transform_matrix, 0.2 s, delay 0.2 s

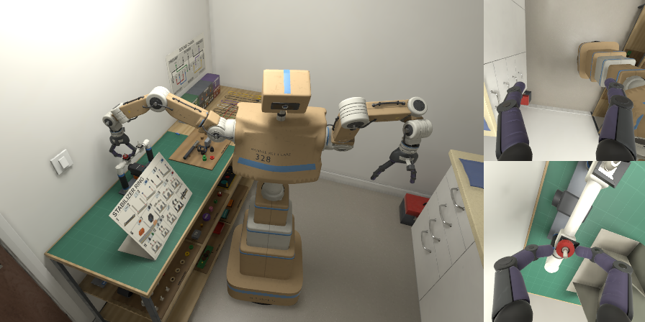R 36 -783 205, 0 1 -100, -16 99 1, 31, tips 0 -24 130, 0 24 131. L 223 454 384, 0 0 -100, 0 -100 0, 126, tips 0 75 146, 0 -74 147. Base. Camera 1109 -44 1164, -76 -9 -65, -12 99 1
right matrix: -0.987 -0.158 0.000 0.036 -0.158 0.987 0.006 -0.783 -0.001 0.006 -1.000 0.205; gripper: 0.031; thumb: 0.000 -0.024 0.130; index: 0.000 0.024 0.131
left matrix: 1.000 0.000 -0.002 0.223 0.000 -1.000 0.000 0.454 -0.002 0.000 -1.000 0.384; gripper: 0.126; thumb: 0.000 0.075 0.146; index: 0.000 -0.074 0.147
base: 0.000 0.000 0.000

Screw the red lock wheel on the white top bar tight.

right matrix: -0.463 -0.886 -0.001 0.035 -0.886 0.463 0.005 -0.784 -0.004 0.003 -1.000 0.204
